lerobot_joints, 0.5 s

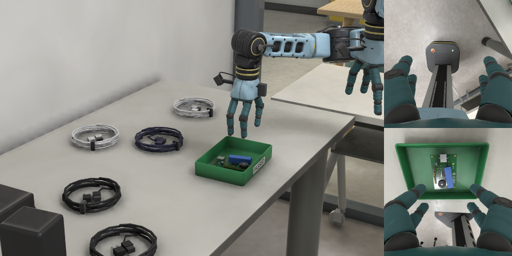R joints 60 55 -52 84 -109 100 -27, 526 -361 117, 1 -1 -100, -66 -75 0, 71, tips 19 -43 131, 19 44 131, -19 43 131, -19 -44 131. L joints 109 6 -83 97 -70 96 3, 343 -65 283, 0 0 -100, 0 -100 0, 112, tips 19 66 131, 19 -66 131, -19 -66 131, -19 66 131. Torso joints 598. Camera 1026 1110 743, -22 -90 -38, -97 23 1
{"right_j1.pos": 60.0, "right_j2.pos": 54.5, "right_j3.pos": -52.0, "right_j4.pos": 84.0, "right_j5.pos": -109.2, "right_j6.pos": 99.9, "right_j7.pos": -26.7, "right_grip.pos": 63, "right_thumb_x.pos": 18.7, "right_thumb_y.pos": -43.4, "right_thumb_z.pos": 131.4, "right_index_x.pos": 18.6, "right_index_y.pos": 43.6, "right_index_z.pos": 131.1, "right_middle_x.pos": -18.6, "right_middle_y.pos": 43.2, "right_middle_z.pos": 131.3, "right_ring_x.pos": -18.6, "right_ring_y.pos": -44.0, "right_ring_z.pos": 130.9, "left_j1.pos": 109.3, "left_j2.pos": 6.3, "left_j3.pos": -82.9, "left_j4.pos": 96.9, "left_j5.pos": -69.7, "left_j6.pos": 96.4, "left_j7.pos": 3.0, "left_grip.pos": 100, "left_thumb_x.pos": 18.6, "left_thumb_y.pos": 66.1, "left_thumb_z.pos": 131.0, "left_index_x.pos": 18.6, "left_index_y.pos": -66.1, "left_index_z.pos": 131.1, "left_middle_x.pos": -18.6, "left_middle_y.pos": -66.1, "left_middle_z.pos": 131.1, "left_ring_x.pos": -18.6, "left_ring_y.pos": 66.1, "left_ring_z.pos": 131.0, "t1.pos": 598.3}

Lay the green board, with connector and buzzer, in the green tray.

{"right_j1.pos": 56.7, "right_j2.pos": 61.2, "right_j3.pos": -49.9, "right_j4.pos": 96.4, "right_j5.pos": -104.7, "right_j6.pos": 101.4, "right_j7.pos": -20.4, "right_grip.pos": 64, "right_thumb_x.pos": 18.6, "right_thumb_y.pos": -42.9, "right_thumb_z.pos": 131.6, "right_index_x.pos": 18.6, "right_index_y.pos": 43.9, "right_index_z.pos": 131.0, "right_middle_x.pos": -18.6, "right_middle_y.pos": 43.6, "right_middle_z.pos": 131.3, "right_ring_x.pos": -18.6, "right_ring_y.pos": -43.6, "right_ring_z.pos": 131.0, "left_j1.pos": 109.3, "left_j2.pos": 6.3, "left_j3.pos": -83.0, "left_j4.pos": 96.9, "left_j5.pos": -69.8, "left_j6.pos": 96.4, "left_j7.pos": 2.9, "left_grip.pos": 100, "left_thumb_x.pos": 18.6, "left_thumb_y.pos": 66.1, "left_thumb_z.pos": 131.0, "left_index_x.pos": 18.6, "left_index_y.pos": -66.1, "left_index_z.pos": 131.1, "left_middle_x.pos": -18.6, "left_middle_y.pos": -66.1, "left_middle_z.pos": 131.1, "left_ring_x.pos": -18.6, "left_ring_y.pos": 66.1, "left_ring_z.pos": 131.0, "t1.pos": 598.3}
